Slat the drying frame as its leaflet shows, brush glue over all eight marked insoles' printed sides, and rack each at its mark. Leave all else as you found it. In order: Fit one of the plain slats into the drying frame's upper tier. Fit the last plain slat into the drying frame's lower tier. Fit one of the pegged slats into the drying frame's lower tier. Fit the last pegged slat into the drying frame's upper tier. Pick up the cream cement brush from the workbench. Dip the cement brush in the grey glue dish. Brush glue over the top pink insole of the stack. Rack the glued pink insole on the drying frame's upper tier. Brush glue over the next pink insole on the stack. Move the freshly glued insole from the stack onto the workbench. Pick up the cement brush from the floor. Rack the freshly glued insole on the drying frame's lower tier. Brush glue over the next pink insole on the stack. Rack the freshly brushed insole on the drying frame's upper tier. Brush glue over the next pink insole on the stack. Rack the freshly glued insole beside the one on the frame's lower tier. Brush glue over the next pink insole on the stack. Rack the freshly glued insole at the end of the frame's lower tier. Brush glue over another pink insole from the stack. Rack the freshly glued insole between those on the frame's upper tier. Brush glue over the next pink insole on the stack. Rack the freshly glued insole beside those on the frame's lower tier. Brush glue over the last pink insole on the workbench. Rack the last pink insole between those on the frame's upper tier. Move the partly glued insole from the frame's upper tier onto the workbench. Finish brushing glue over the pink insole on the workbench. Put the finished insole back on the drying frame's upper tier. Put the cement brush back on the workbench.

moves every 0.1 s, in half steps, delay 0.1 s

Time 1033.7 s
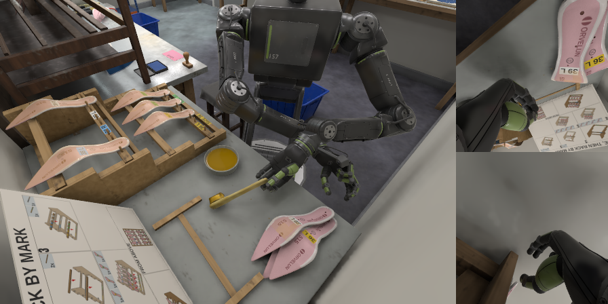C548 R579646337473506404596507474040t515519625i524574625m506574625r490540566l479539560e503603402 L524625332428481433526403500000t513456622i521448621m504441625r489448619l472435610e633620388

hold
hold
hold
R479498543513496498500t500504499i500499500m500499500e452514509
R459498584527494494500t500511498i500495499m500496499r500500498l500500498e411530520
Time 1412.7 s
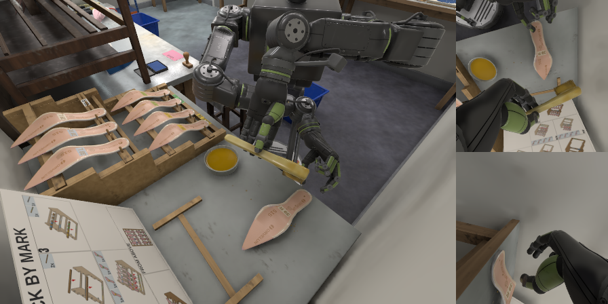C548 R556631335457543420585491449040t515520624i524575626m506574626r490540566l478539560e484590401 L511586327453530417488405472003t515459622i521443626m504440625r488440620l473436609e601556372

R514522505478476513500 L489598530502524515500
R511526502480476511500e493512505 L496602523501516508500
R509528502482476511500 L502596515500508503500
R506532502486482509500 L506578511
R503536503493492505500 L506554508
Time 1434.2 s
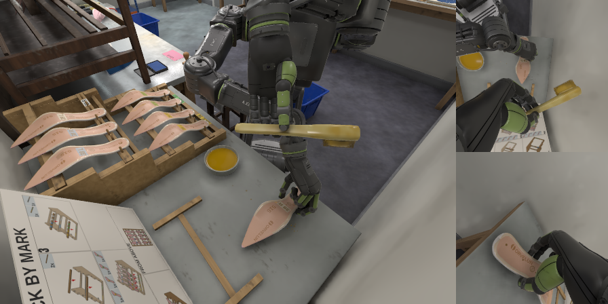C548 R540639326468591475568504427043t516513625i521570625m504571624r490540566l478539560e480583401 L519557314496534406478408468003t515459622i521442626m504440625r488439620l473436609e573541387

hold
hold
hold
hold
hold
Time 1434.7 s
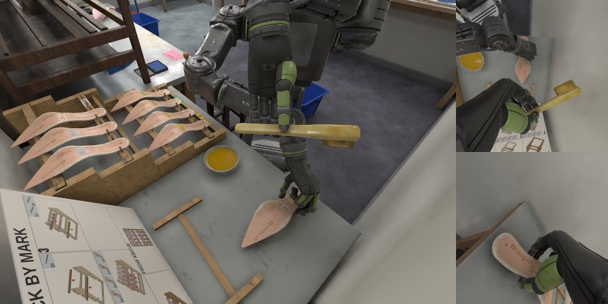C548 R540639326468591475568504427043t516513625i521570625m504571624r490540566l478539560e480583401 L519557314496534406478408468003t515459622i521442626m504440625r488439620l473436609e573541387

hold
hold
hold
hold
hold
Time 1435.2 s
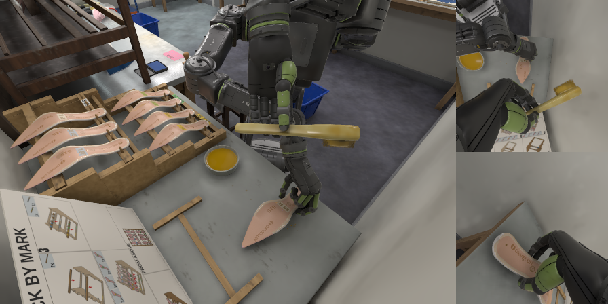C548 R540639326468591475568504427043t516513625i521570625m504571624r490540566l478539560e480583401 L519557314496534406478408468003t515459622i521442626m504440625r488439620l473436609e573541387

hold
hold
hold
hold
hold
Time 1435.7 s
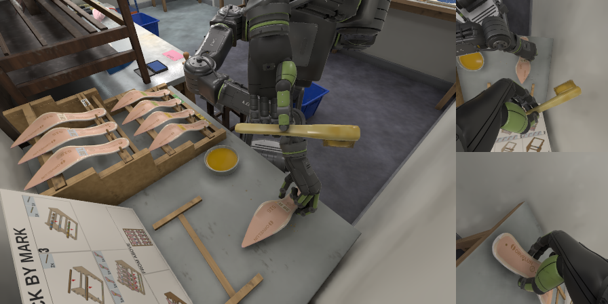C548 R540639326468591475568504427043t516513625i521570625m504571624r490540566l478539560e480583401 L519557314496534406478408468003t515459622i521442626m504440625r488439620l473436609e573541387

hold
hold
hold
hold
hold
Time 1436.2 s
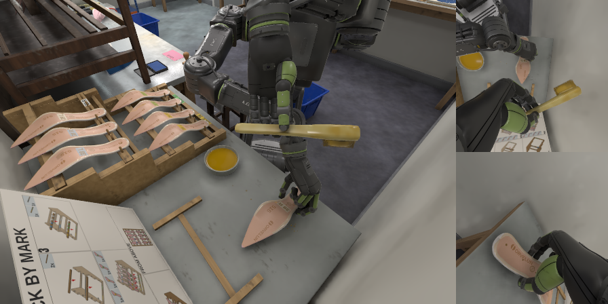C548 R540639326468591475568504427043t516513625i521570625m504571624r490540566l478539560e480583401 L519557314496534406478408468003t515459622i521442626m504440625r488439620l473436609e573541387

hold
hold
hold
hold
hold
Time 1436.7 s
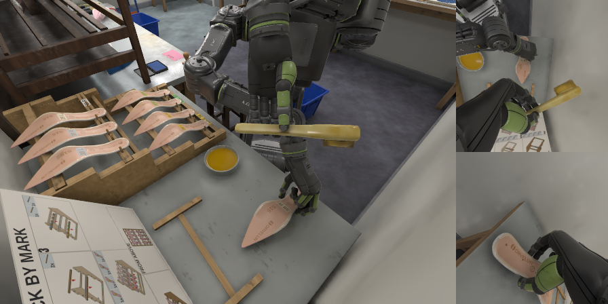C548 R540639326468591475568504427043t516513625i521570625m504571624r490540566l478539560e480583401 L519557314496534406478408468003t515459622i521442626m504440625r488439620l473436609e573541387

hold
hold
hold
hold
hold
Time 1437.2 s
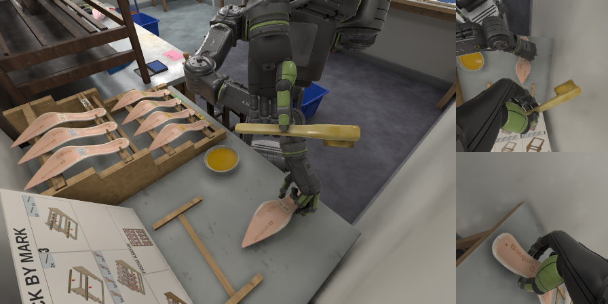C548 R540639326468591475568504427043t516513625i521570625m504571624r490540566l478539560e480583401 L519557314496534406478408468003t515459622i521442626m504440625r488439620l473436609e573541387

hold
hold
R498470506
R489444512
R463434524
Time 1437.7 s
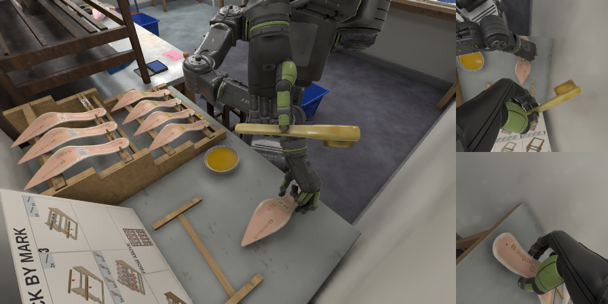C548 R539633326468591475568504427043t516513625i521570625m504571624r490540566l478539560e478580401 L519557314496534406478408468003t515459622i521442626m504440625r488439620l473436609e573540387

R436442537
R417450544e420472537
R411458547e415474545
R408462547502500501500e417478555 L503502505501504496500
R408462545e422484559 L506510508502512491500
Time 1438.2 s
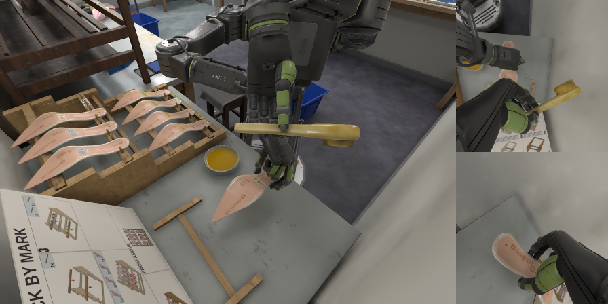C548 R518620337468591474568503427043t516513625i521570625m504571624r490540566l478539560e456573412 L519557315495534406476408468003t515459622i521442626m504440625r488439620l473436609e573540387

R408460542502500501500e430482561 L509518511505520486500
R407454536500500503500 L511524512506524481500
R409454532 L509530514508528478500
R408450526 L509528514507528477500
R410452525500498503500 L509528514507528477500
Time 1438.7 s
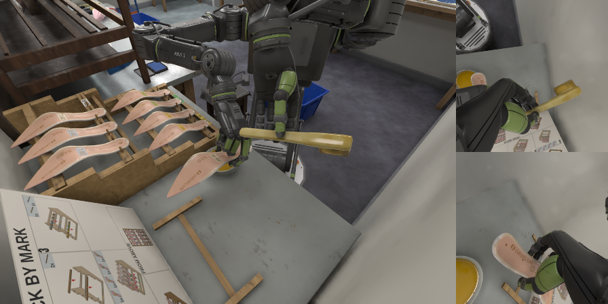C548 R492608346467591474568504427043t516513625i521570625m504571624r490540566l478539560e439569430 L520564318481542411453417471003t515459622i521442626m504440625r488439620l473436609e580542383

R408448523 L508528515507530477500
R408448523499500502500e470484556 L508528515507530477500
R408450523499500502500 L508530515507528477500
R408450523499500504500 L508530512508528478500
R410450525 L508530512508528478500
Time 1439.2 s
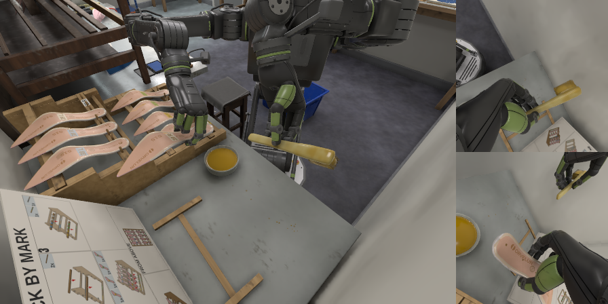C548 R466595352465590473569505428043t516513625i521570625m504571624r490540566l478539560e431566445 L520573321468553422429432482003t515459622i521442626m504440625r488439620l473436609e585544380

R410454527500500503500 L508530512507528477500
R407458530 L507530514507530477500
R406468538499498502500 L507530514507530477500
R405480545e487498552 L507532514507528477500
R407490552 L507532514507528477500
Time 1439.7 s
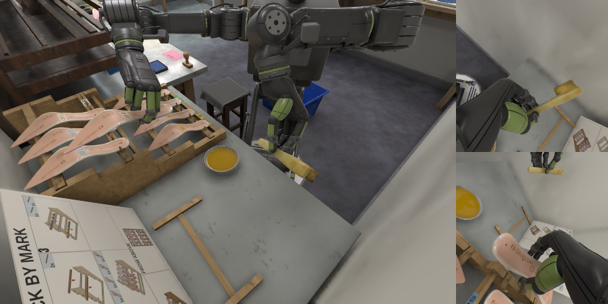C548 R440586361465589472570505429043t516513625i521570625m504571624r490540566l478539560e426566459 L521583325462567436413450500003t515459622i521442626m504440625r488439620l473436609e588546378

R409496556500502503500 L507532514507528477500
R410502557 L507532514507528477500
R412504556 L507534514507530477500
R413504557 L505536512507530477500
R410504557 L507538514507528477500
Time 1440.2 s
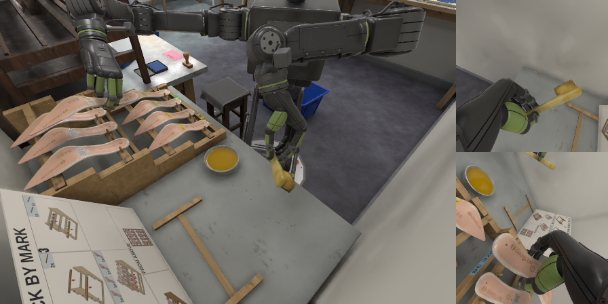C548 R414587376464589472570506428043t516513625i521570625m504571624r490540566l478539560e424569472 L522594329463579451407470522003t515459622i521442626m504440625r488439620l473436609e589548377

R410502557 L505536515507528477500
R410502557 L505538515507528477500
R412502558 L504540514508528478500
R412502558 L502542515508530478500
R412502556 L504542517507530477500
